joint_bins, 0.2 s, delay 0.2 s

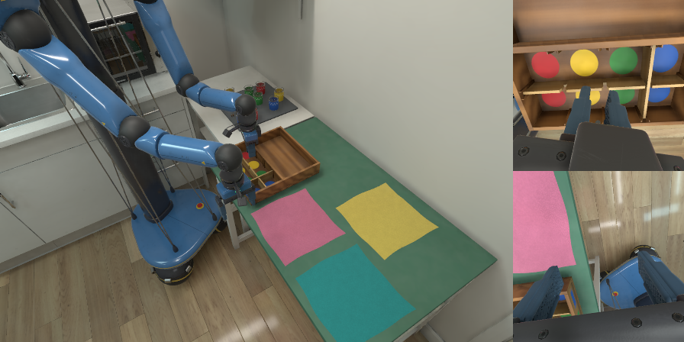R joints -7 35 60 0 -95 -143, 636 -151 162, 0 0 -100, -50 -87 0, 94. L joints -10 13 88 0 -100 55, 510 142 118, 1 0 -100, 71 -71 1, 22. Torso joints 774. Base. Camera 1019 -601 920, -39 58 -71, 87 49 -7

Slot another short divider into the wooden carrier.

128 128 129 128 128 128 255 147 115 144 129 125 85 59 128 128 128 128
